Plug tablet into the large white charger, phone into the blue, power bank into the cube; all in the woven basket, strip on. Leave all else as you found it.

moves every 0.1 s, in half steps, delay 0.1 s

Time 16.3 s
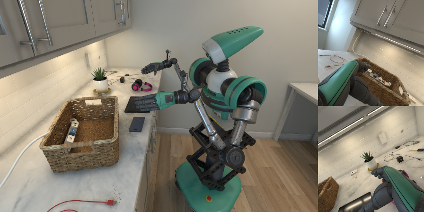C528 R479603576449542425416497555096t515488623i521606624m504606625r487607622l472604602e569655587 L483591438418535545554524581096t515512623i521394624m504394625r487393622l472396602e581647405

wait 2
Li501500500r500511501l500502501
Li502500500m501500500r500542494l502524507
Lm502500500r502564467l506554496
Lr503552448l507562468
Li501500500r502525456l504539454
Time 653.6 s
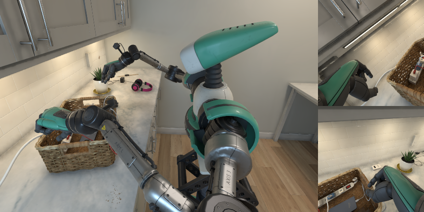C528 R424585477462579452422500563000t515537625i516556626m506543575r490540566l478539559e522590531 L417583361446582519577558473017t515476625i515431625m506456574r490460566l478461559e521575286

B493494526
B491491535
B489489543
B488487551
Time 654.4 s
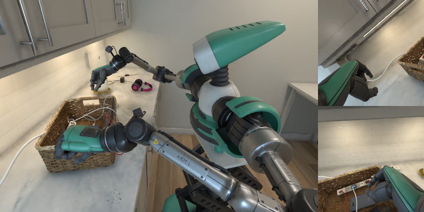C528 R420585446477579443407500538000t515537625i516556626m506543575r490540566l478539559e498590525 L447583332443582502582557497017t515476625i515431625m506456574r490460566l478461559e568575291

B482480578
B481480581
B481479584
B481479584
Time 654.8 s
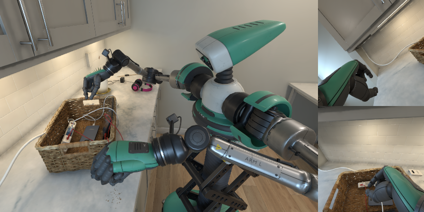C528 R424585420491579439401500515000t515537625i516556626m506543575r490540566l478539559e481590516 L477583316444582489580558516017t515476625i515431625m506456574r490460566l478461559e604575304

R500500500 B481479584
B481480583
B481480581
B482481577
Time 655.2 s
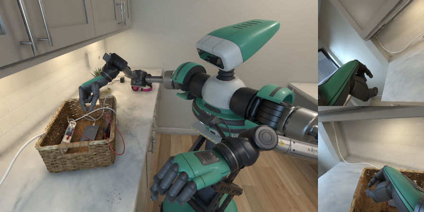C528 R434585395506579439400500490000t515537625i516556626m506543575r490540566l478539559e465590502 L510583307448582475574558535017t515476625i515431625m506456574r490460566l478461559e637575327

B483482573
B484483568
B485484562
B487486555
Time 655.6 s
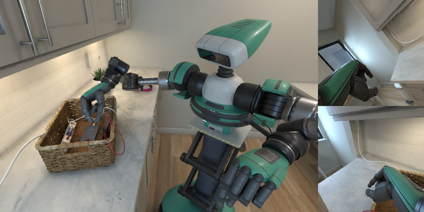C528 R445585379517579441404500472000t515537625i516556626m506543575r490540566l478539559e458590491 L536583306453582466566558548017t515476625i515431625m506456574r490460566l478461559e654575345

B489488548
B490491541
B492493532
B494495523
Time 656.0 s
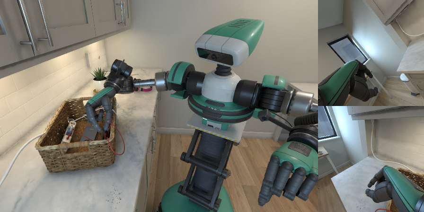C528 R456585367526579444409500459000t515537625i516556626m506543575r490540566l478539559e451590478 L557583309459582460559558557017t515476625i515431625m506456574r490460566l478461559e670575368

B497496514
hold
hold
hold
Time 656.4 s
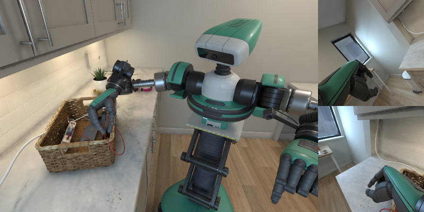C528 R457585366527579445410500456000t515537625i516556626m506543575r490540566l478539559e450590476 L560583309460582459557558558017t515476625i515431625m506456574r490460566l478461559e672575371

hold
hold
hold
hold
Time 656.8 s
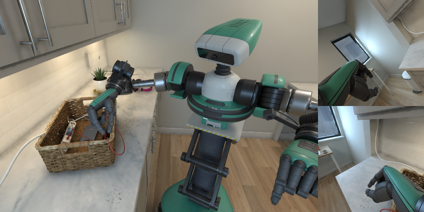C528 R458585366527579445410500456000t515537625i516556626m506543575r490540566l478539559e450590476 L560583309460582459557558558017t515476625i515431625m506456574r490460566l478461559e672575371

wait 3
Ri500501500
Rt499494501i500509502m500500505
Rt499479503i500523503m499503522
Rt500463501i502536501m498525543
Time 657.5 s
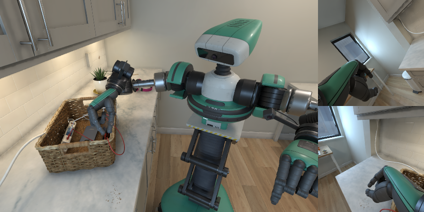C528 R457585366527579445410500456003t515534625i516561627m506543578r490540566l478539559e451590476 L560583309460582459557558558017t515476625i515431625m506456574r490460566l478461559e672575371

Rt501460498i506534499m500557544
Rt501470495i507528495m501559527
Rt500484496m502535507
Ri503508498m501516499
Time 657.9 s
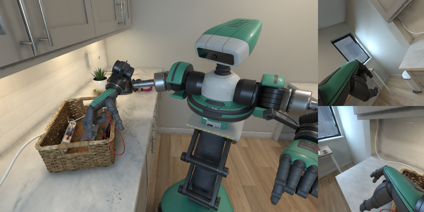C528 R457585365527579445410500456085t515495625i521598626m505591626r490540566l478539559e450590476 L560583309460582459557558558017t515476625i515431625m506456574r490460566l478461559e672575371

hold
Rt500499500m500504500
hold
hold
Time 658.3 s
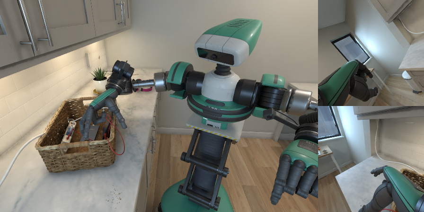C528 R457585365527579445410500456096t515488623i524606624m506606625r490540566l478539559e450590476 L560583309460582459557558558017t515476625i515431625m506456574r490460566l478461559e672575371

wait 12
R492500544507504501500t500510501i500496501m500495500
R483502587515508504500i500490501m500489500
R481500610518508505500t500509501i500488501m500488500
R481502610518508505500t500506500i500495500m500495500
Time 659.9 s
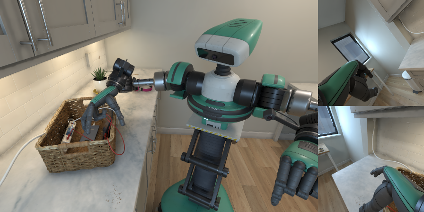C528 R455586377524583449408501460087t515497624i524599625m506599625r490540566l478539559e451586489 L560583309460582459557558558017t515476625i515431625m506456574r490460566l478461559e672575371

R480502609520510504500i500495500m500495500
R481504606520510504500t500510501m500496500
R481502606520508504500t500501500i500498500m500498500
R481502606519508502500i500499500m500499500
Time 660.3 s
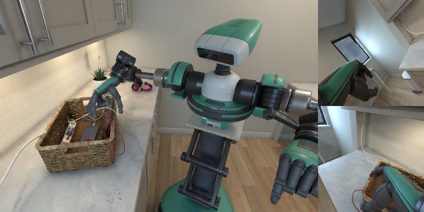C528 R451586397518589457406503466075t515502624i524593625m506593625r490540566l478539559e455578505 L560583309460582459557558558017t515476625i515431625m506456574r490460566l478461559e672575371

R482502608519508502500e564452591
R479504607520508504500e568464581
R478504605520508504500
R477506603520510504500
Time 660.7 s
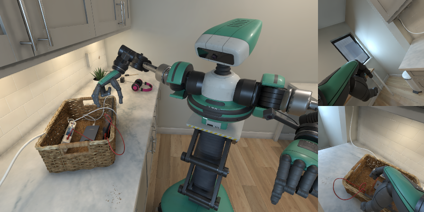C528 R446587423513594470404504473075t515502624i524592625m506592625r490540566l478539559e473566529 L560583309460582459557558558017t515476625i515431625m506456574r490460566l478461559e672575371

R473510603519510502500
R468514603517508503500
R464518598517508503500
R461524595517508503500
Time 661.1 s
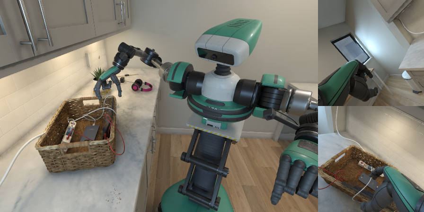C528 R439590446509598481402505480075t515502624i524592625m506592625r490540566l478539559e489564540 L560583309460582459557558558017t515476625i515431625m506456574r490460566l478461559e672575371

R458526595517508503500
R456528595515508504500e550506523
R456528595515508504500e535526519
R456528595515508504500e523542516
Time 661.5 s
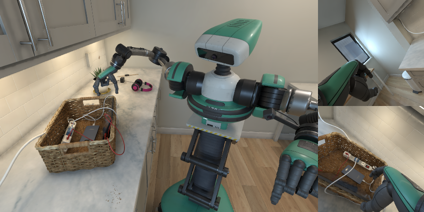C528 R430596466506599492401505486075t515502624i524592625m506592625r490540566l478539559e499566545 L560583309460582459557558558017t515476625i515431625m506456574r490460566l478461559e672575371

R455528594517508503500e517538514
R454528592517508503500e520520510
R447530586515508504500
R438528580513508505500
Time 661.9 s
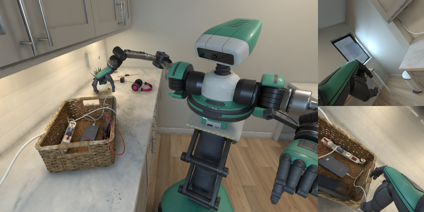C528 R422601484504600501400504491075t515502624i524592625m506592625r490540566l478539559e502571547 L560583309460582459557558558017t515476625i515431625m506456574r490460566l478461559e672575371

R426526568513506505500
R413526556512506503500
R405526546511506504500
R399526538509504505500e438504476
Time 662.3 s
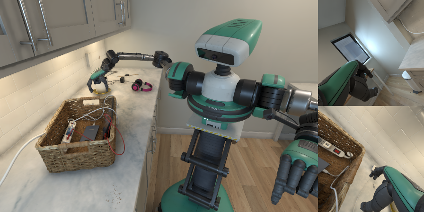C528 R404608501502599511400502497075t515502624i524592625m506592625r490540566l478539559e496569544 L560583309460582459557558558017t515476625i515431625m506456574r490460566l478461559e672575371

R399524534509504505500e435498469
R399524534508504503500e431492461
R399524534508504503500e431500457
R405522529509504505500e433510456
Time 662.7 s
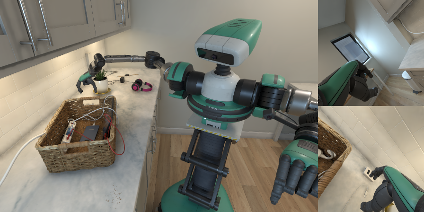C528 R385613509501599517400501499075t515502624i524592625m506592625r490540566l478539559e486569539 L560583309460582459557558559017t515476625i515431625m506456574r490460566l478461559e672575371

R440514517e458512471
R478504504
R497498499
hold
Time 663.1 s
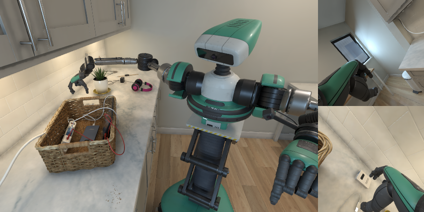C528 R372616513500598521400500501075t515502624i524592625m506592625r490540566l478539559e477571533 L559583309460582459557558558017t515476625i515431625m506456574r490460566l478461559e672575371

R496500500
R473516508500502500500
R448532517
R437540521
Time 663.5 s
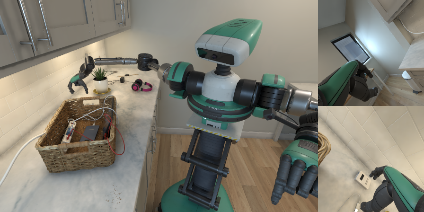C528 R369618515500598521400500502075t515502624i524592625m506592625r490540566l478539559e473572530 L560583309460582459557558558017t515476625i515431625m506456574r490460566l478461559e672575371

R436542523
R436540523
R439536522
R462524513499502503500
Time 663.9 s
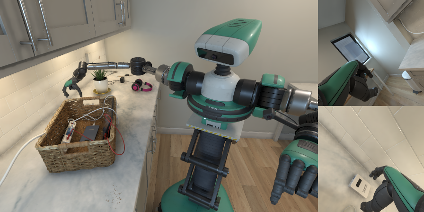C528 R355627520500598521400500502075t515502624i524592625m506592625r490540566l478539559e462577517 L560583309460582459557558558017t515476625i515431625m506456574r490460566l478461559e672575371

hold
hold
hold
hold
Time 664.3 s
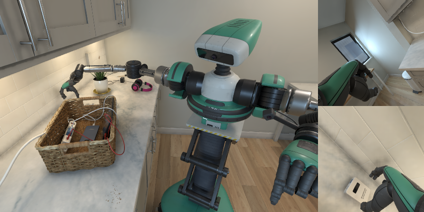C528 R352629521500598521400499503075t515502624i524592625m506592625r490540566l478539559e461578516 L560583309460582459557558558017t515476625i515431625m506456574r490460566l478461559e672575371

hold
R497500497
hold
hold
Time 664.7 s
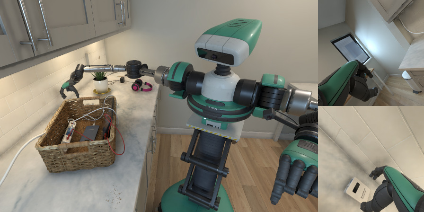C528 R352629521500598521400499503075t515502624i524592625m506592625r490540566l478539559e461578515 L560583309460582459557558558017t515476625i515431625m506456574r490460566l478461559e672575371

hold
R501536502
R503568501
R501564502
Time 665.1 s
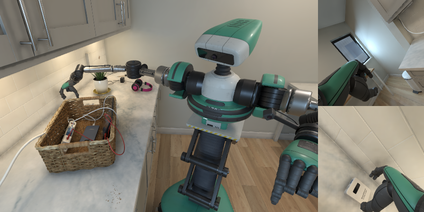C528 R352634521499598521400499503075t515502624i524592625m506592625r490540566l478539559e460579515 L560583309460582459557558558017t515476625i515431625m506456574r490460566l478461559e672575371

R501538502
R500526500
R502522499
R502514499
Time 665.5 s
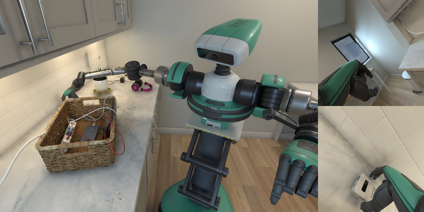C528 R352642521500598520400499503075t515502624i524592625m506592625r490540566l478539559e460580514 L560583309460582459557558558017t515476625i515431625m506456574r490460566l478461559e672575371

hold
hold
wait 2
Rt500506500i500495500m500495500
hold
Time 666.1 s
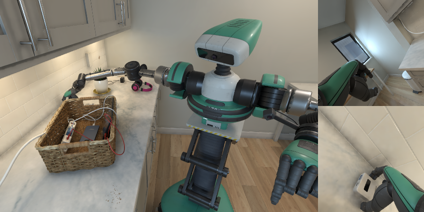C528 R352644521499598520400499503073t515503624i524591625m506591625r490540566l478539559e460580514 L560583309460582459557558558017t515476625i515431625m506456574r490460566l478461559e672575371

Rt500506500i500495500m500495500
Rt500506500i500495500m500495500
Rt500505500i500495500m500495500
Rt500500501i500495500m500495500
